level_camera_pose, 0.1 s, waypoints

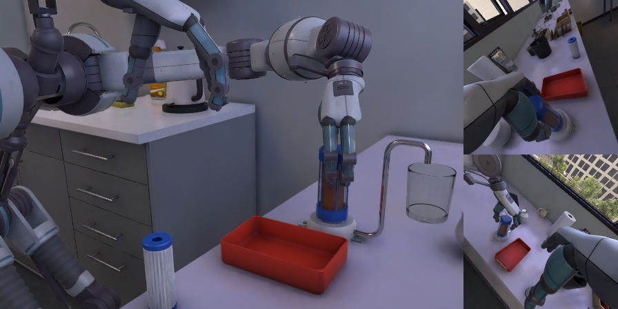R -87 76 581, 0 100 0, 94 0 -34, 119, tips 21 -14 152, 30 130 154, 6 130 155. L 183 238 711, 1 100 0, 14 0 99, 64, tips 21 -17 153, 30 -101 155, 6 -101 154. Camera 367, -1 28 96, 100 2 0
R478519395500600500594500466119t500500500i500500500m500500500 L546559428501600500514500599064t500500500i500500500m500500500

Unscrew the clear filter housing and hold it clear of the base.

L545560427500600500536500593057t500497500i500505500m500505500
